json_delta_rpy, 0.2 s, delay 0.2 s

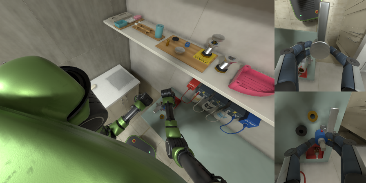R 519 -20 159, 8 9 -99, 6 99 9, 24, tips 0 -20 144, 12 21 146, -12 22 146. L 381 194 190, -2 -5 -100, 26 96 -6, 41, tips 0 30 145, 12 -29 146, -12 -27 146. Base. Camera 92 37 976, 45 28 -85, 52 -85 0

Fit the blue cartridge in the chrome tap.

{"right": {"position": {"x": 10.1, "y": 7.1, "z": -7.9}, "rotation": {"roll": -0.6, "pitch": 0.9, "yaw": -0.2}, "grip": 0.08, "thumb": {"thumb_x": 0.0, "thumb_y": -1.1, "thumb_z": 1.4}, "middle": {"middle_x": 0.0, "middle_y": -0.8, "middle_z": -1.0}}, "left": {"position": {"x": 0.1, "y": 0.3, "z": -0.1}, "grip": 0.21}}
